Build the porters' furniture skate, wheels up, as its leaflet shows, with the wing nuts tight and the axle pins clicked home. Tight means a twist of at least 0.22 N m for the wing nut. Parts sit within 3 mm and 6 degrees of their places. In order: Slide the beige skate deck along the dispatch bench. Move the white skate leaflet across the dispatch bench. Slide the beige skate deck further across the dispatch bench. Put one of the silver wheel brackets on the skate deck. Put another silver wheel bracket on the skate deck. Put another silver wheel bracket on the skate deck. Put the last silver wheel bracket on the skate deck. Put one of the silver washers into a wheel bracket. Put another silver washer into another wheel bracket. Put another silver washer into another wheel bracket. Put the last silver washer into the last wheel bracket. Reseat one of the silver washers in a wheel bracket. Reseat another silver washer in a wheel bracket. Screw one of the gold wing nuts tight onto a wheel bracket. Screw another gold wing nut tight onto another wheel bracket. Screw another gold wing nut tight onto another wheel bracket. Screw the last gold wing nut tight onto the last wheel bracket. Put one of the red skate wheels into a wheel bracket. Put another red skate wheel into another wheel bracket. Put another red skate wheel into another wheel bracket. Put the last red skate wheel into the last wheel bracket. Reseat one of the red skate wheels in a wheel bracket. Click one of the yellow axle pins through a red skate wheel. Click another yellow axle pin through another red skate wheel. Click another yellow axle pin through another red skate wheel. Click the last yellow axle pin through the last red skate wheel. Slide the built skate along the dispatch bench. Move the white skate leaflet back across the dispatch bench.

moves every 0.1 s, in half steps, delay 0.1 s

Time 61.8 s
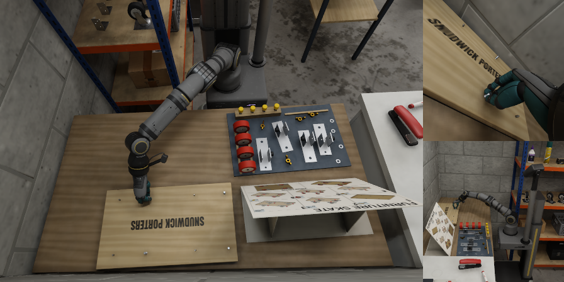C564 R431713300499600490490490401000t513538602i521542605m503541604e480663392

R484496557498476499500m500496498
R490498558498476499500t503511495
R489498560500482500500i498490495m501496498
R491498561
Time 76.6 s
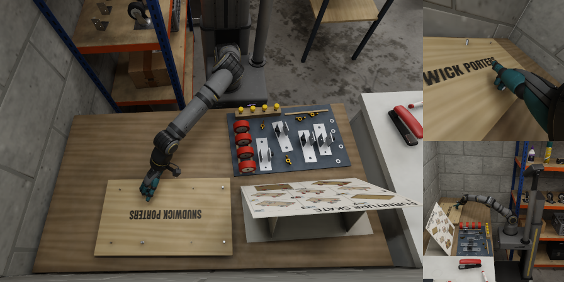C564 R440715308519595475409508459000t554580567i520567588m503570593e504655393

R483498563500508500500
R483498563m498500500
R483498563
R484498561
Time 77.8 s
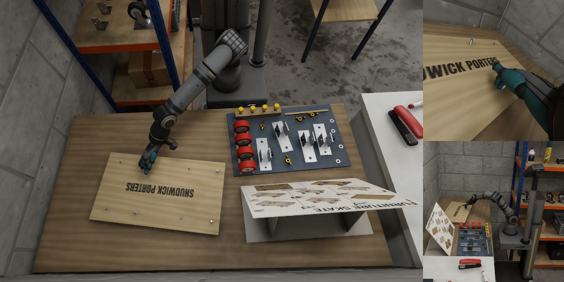C564 R436715331518595475408508463000t554580567i520567588m504571593e506643405

hold
Rm498498500
hold
R494498512
R492498523500508500500m497497499
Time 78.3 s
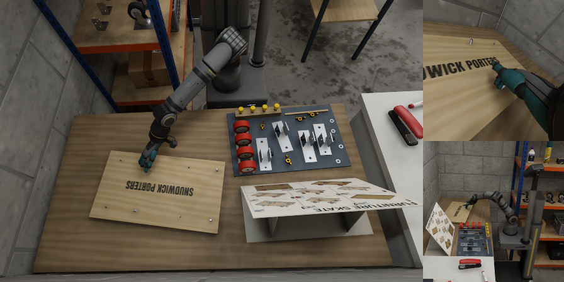C564 R436715332518595475407508463000t554580567i520567588m505572594e506642405

R493498539500510500500
R493498557500514500500
R492498571500518500500
R494498576500518500500m496497498
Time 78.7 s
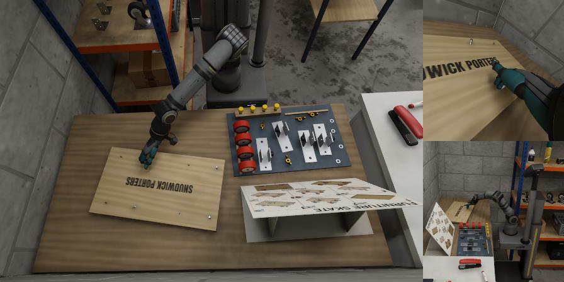C564 R435715337517595474406507467000t554580567i520567588m504571594e507640408

R496500577501520498500
R495500579501520498500
R495500579501520498500
R495498579500518500500m498498499
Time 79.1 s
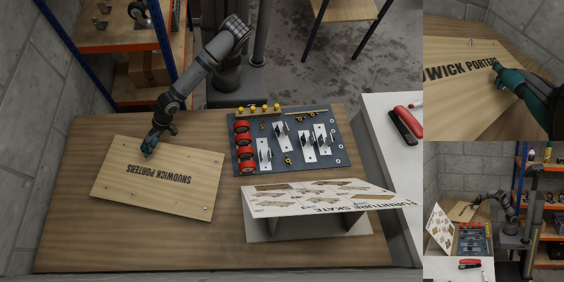C564 R435715346515595473404508474000t554580567i520567588m503570593e509638413

R495498579502518501500
R496498577502516501500m498499499
R497498575e520488535
R496498572500510500500m499500499
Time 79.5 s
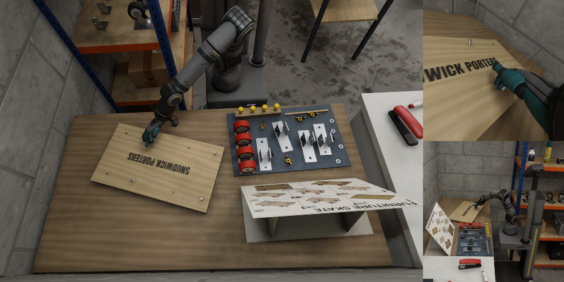C564 R435715357513595472402507481000t554580567i520567588m503569593e511635419

R496498572
R496498572
R496498572
R496500572m498500500
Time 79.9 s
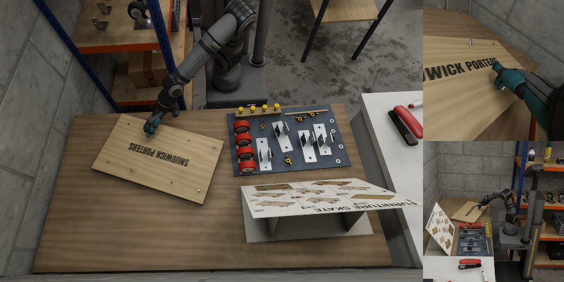C564 R435715368512595471402507483000t554580567i520567588m504570593e513632427

R496500568
R497500553
R497498532m498500499
R500496509
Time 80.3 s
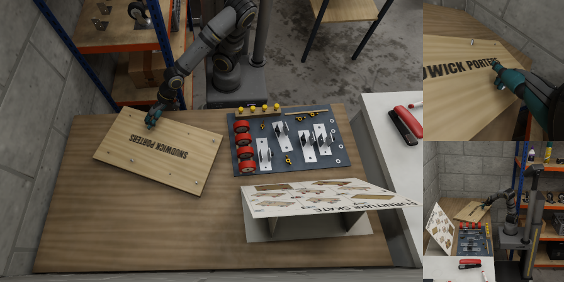C564 R435715375512595471402507483000t554580567i520567588m504570594e514631431

R500492491
R501474485
R502452483
R502430488
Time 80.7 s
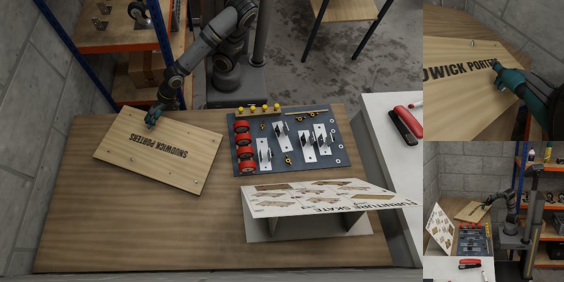C564 R435713374512595472402508483000t554580567i520567588m502571593e515631430

R502422492m501500500
R500438496m502500501
R499460497
hold
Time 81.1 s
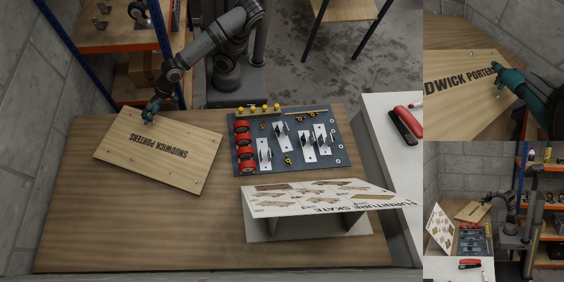C564 R436703373512595471402507484000t554580567i520567588m503571593e521633429

hold
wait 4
R501502498
R499502497
hold
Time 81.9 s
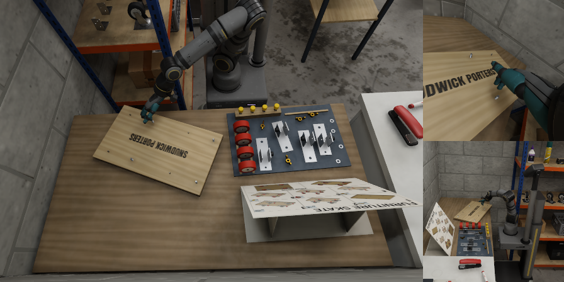C564 R436701373512595471402508484000t554580567i520567588m504570593e522633429

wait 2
Ri500500501
Rt506492505i499502506m500501501
Rt510469520i499509514m500505505
Rt496443533i498516515m500510509
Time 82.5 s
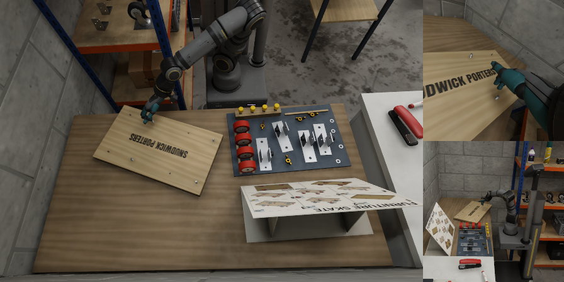C564 R436702373512595471402508484000t555579568i520568590m504571594e521633429

Rt465427531i499517508m500515509
Rt452438517i499510502m500513506
Rt465463504i500504500
Rt483482497
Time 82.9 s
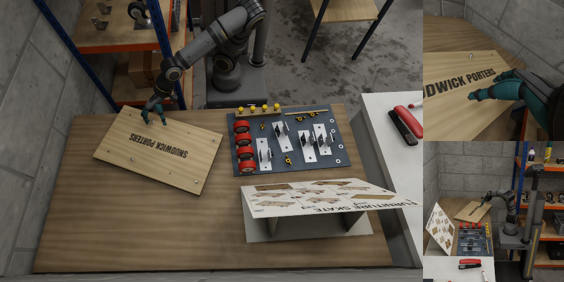C564 R436702373512595471402508484067t533507606i518588604m504586604e521633429

Rt494492498
Rt495496499
hold
hold
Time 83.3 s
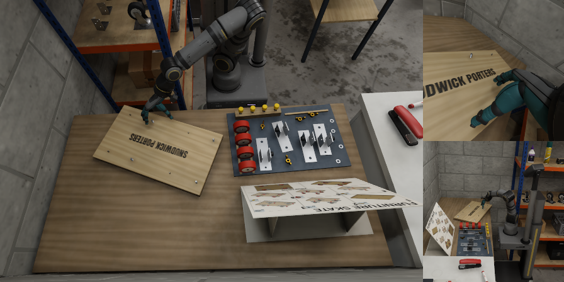C564 R436702373512595471402508484081t514489603i518589604m504589605e521633429

Rt499500500
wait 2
R530480495t500503501i500494501m500497500
R563462492498502499500t500508501i500491501m500491500
R608460487497502501500t500512501m500489500
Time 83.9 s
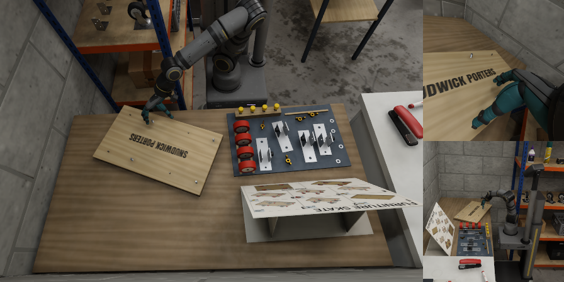C564 R439700372512595471402508484079t513493604i518583605m504586605e525634429

R643472482495502502500t499506500i500494500m500495500e638566534
R662488479493502501500t499504500m500496500e643582550
R672496477493502501500t500507500i500494500m500496500e636596564
R676500479493504501500t500502500i500499500m500498500e622606573
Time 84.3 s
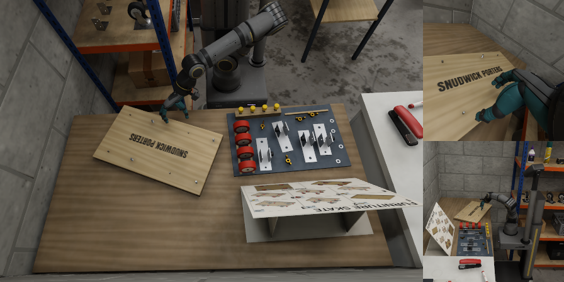C564 R458696370510594468401506485065t512500604i518577605m504579605e541642432

R676500479493504501500
R676500479493504501500i500502500
R676502479493504501500
R676502479
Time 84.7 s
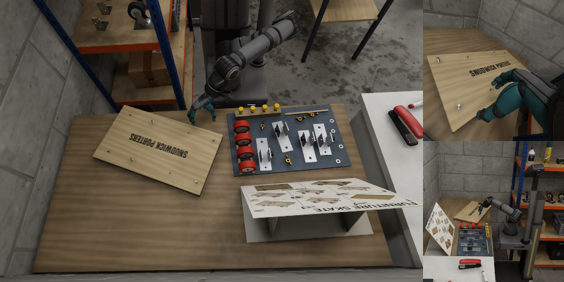C564 R484696366509593464401504487062t513502604i518577605m504577605e559658443

R676502479494504499500
R676502479494504499500
R676502479493504501500
R677504480
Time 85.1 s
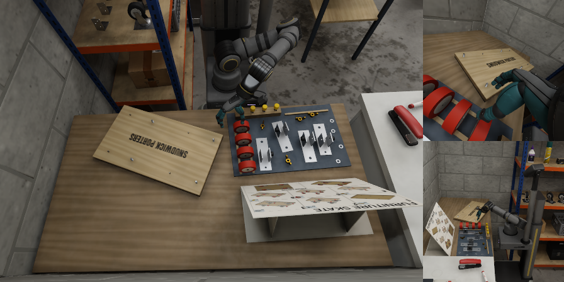C564 R510696363507592461401503489063t513502604i518577605m504577605e565673453

R678504478495502502500
R678504478493502501500
R677502477493502501500
R677502477494504499500
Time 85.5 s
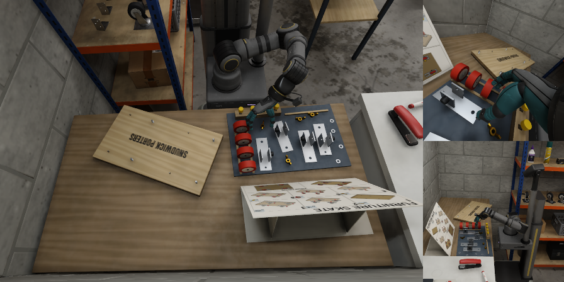C564 R537696359505590457400501490063t513502604i518577605m504577605e567682457

R677502477494504499500
R677502477494504499500e508514450
R669508480493502501500
R631530483496502500500
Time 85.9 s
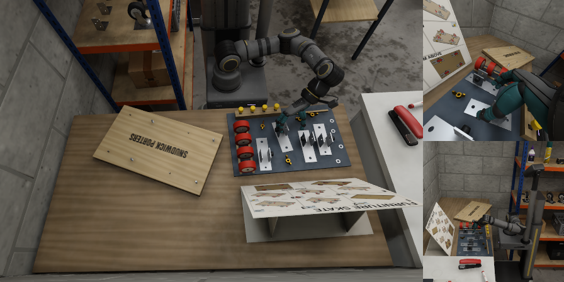C564 R564696356504589454400500493063t513502604i518577605m504577605e568685453

R588552487
R545550492
R521534495
hold
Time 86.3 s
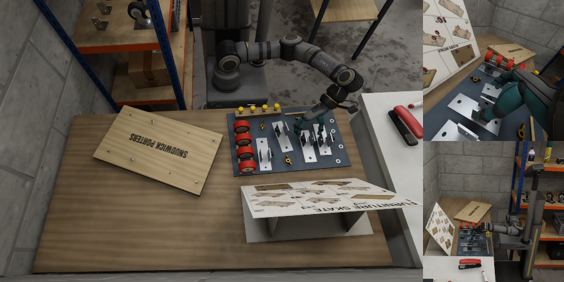C564 R578702354503588452400500493063t513502604i518577605m504577605e569688447

hold
hold
R498500499
R498502499t500503500i500497500m500497500
R497514501t500505500i500494500m500495500
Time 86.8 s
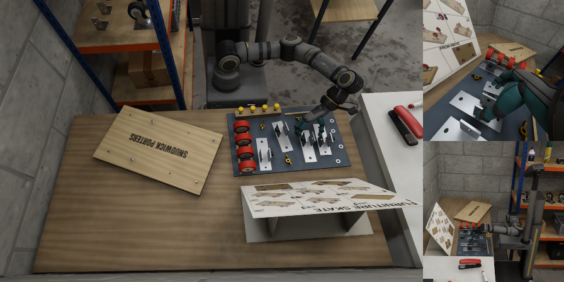C564 R578703354504588453400500493062t513502604i518576605m504577605e569688447

R499528502499500502500t500505500
R499536502t500505500i500495500m500495500
R499536502t500505500i500495500m499495500
R497528501t500504500i500495500m499495500
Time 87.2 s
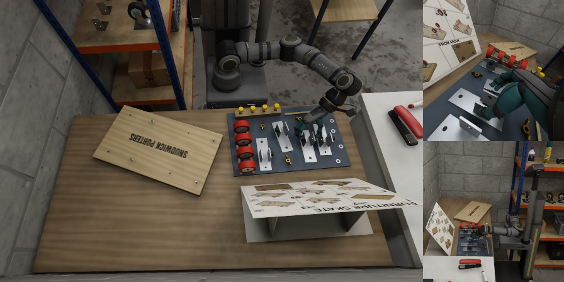C564 R578708354503588452400500493049t513508604i518569605m504570605e569691448

Rt500504500i500495500m500495500
Rt500504500i500495500m500495500
Rt500504500i500501500m500495500
Rt500503500i500498500m500499500
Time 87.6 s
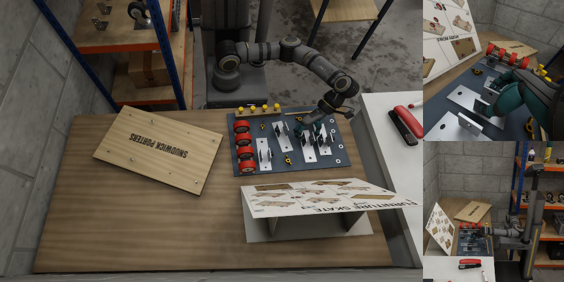C564 R578710354503588452400499493042t513512605i518566605m503566605e569692448

Rt500510499i500493499m500498499
Rt501516497i499488498m500496498
Rt501517497i499488498m500494499
Rt501518497i499487498m500493499
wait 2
R491470495501496498500
R479436493501494498500e498476495
R454396485498488499500
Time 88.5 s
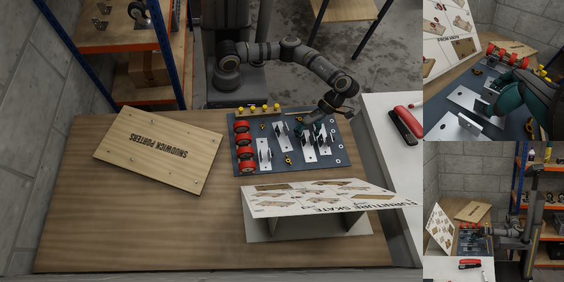C564 R578709354503588452400500492039t512513604i517565605m503565605e569692448

R428374478498482499500
R392378469498472499500
R363402460498464499500
R338440451498458499500e486440518
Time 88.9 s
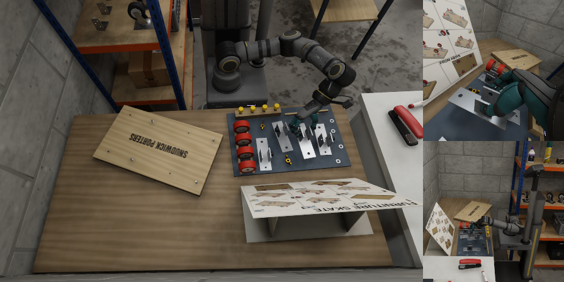C564 R568691351509588453402500482039t512513604i517565605m503565605e568684449

R325470447498454499500
R318488446496452500500
R316496447496452500500
R314500446496452500500
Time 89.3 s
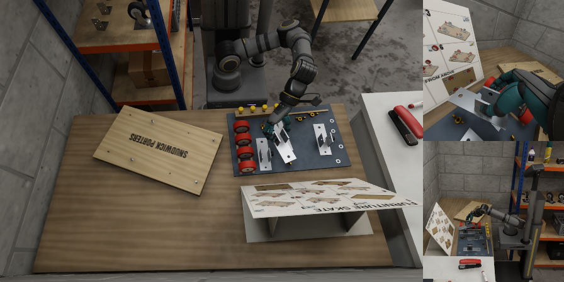C564 R543686343521587456409501459039t512513604i517565605m503565605e566673450

R314502446496454500500
R314502446496454500500e383350434
R315502444496454500500e347350425
R315502444496452498500e312362420
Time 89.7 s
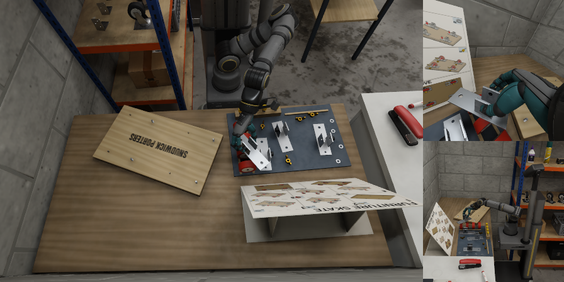C564 R516686335532587461422501438039t512513604i517565605m503565605e555653444

R319502444496452498500e283384423
R341498451495458497500e286418443
R369490461495466497500e321452458
R393482467492472498500
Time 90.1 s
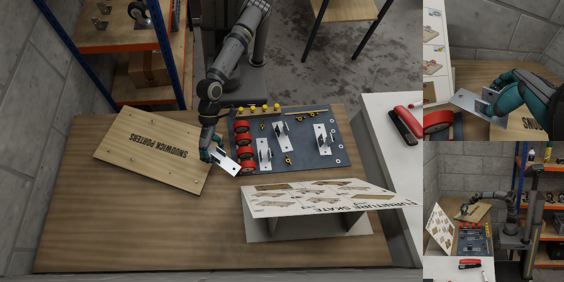C564 R490688328541586471438502421039t512513604i517565605m503565605e526634432

R405480471494476499500
R394486465494474499500
R376496458496468498500
R369522457497466496500
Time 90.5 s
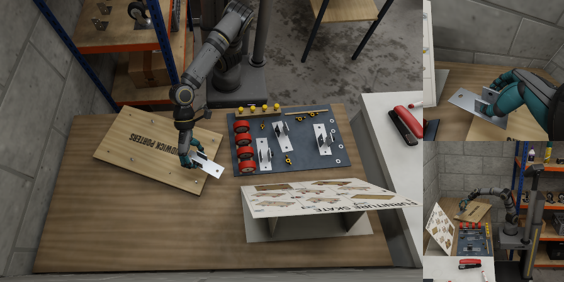C564 R473686322545586475452500412039t512513604i517565605m503565605e510635418

R377556463497468496500
R407568476497476496500
R443552488497486496500
R471528494
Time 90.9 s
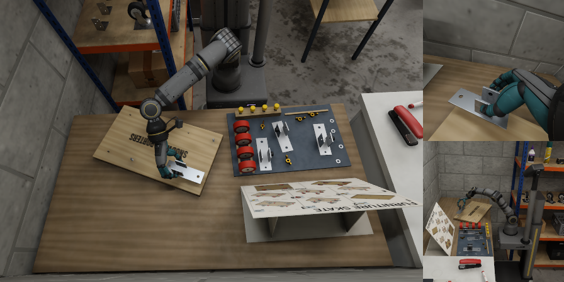C564 R458693318549585482464500407039t512513604i517565605m503565605e501643404

hold
hold
hold
hold
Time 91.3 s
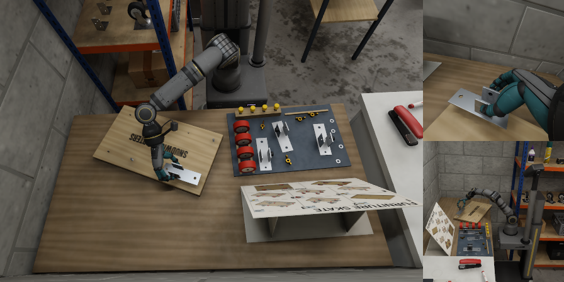C564 R456695317550585482466500406039t512513604i517565605m503565605e498646402

R499514502497506496500
R499530502497508494500t503518497
R499532502497508494500e507504495
R500526500
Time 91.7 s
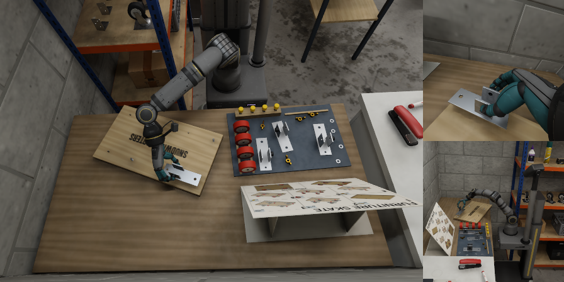C564 R456698317551583480464499407039t512513604i517565605m503565605e498646402

R500516500
R500510500
R500510500
R500510500
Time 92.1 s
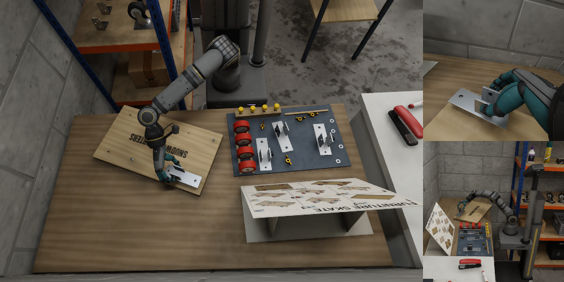C564 R456701317552583478462499407039t512513604i517565605m503565605e499646400

R500512500
R500514500
R500514500
R500514500
